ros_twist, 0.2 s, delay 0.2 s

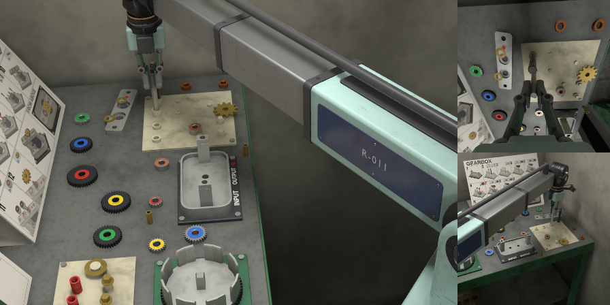R 852 -305 95, 0 0 -100, -80 -60 0, 11. Base. Camera -43 654 934, 47 -63 -62, -83 -56 -5

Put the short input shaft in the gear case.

twist: {linear: {x: -0.163, y: 0.103, z: 0.041}, angular: {x: 0.00, y: 0.00, z: 0.00}}
gripper: {position: 0.000}
cmd_vel: {linear: {x: 0.000, y: 0.000}, angular: {z: 0.00}}
